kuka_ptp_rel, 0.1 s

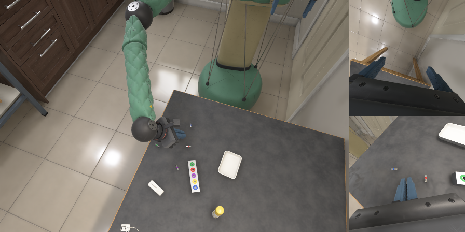R joints 67 36 -75 58 -65 92 -105, 901 -278 803, -37 57 -73, 84 55 0, 5. L joints 156 14 -142 142 132 -36 74, 440 60 1089, 0 0 -100, 0 100 0, 110. Torso joints 669. Camera 1307 -225 1627, -51 -10 -86, -19 98 -1

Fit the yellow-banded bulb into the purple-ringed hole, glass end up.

R: PTP_REL {A1 -0.60, A2 0.87, A3 0.49, A4 1.41, A5 0.36, A6 -2.31, A7 2.89}
R: GRIP(6.1)
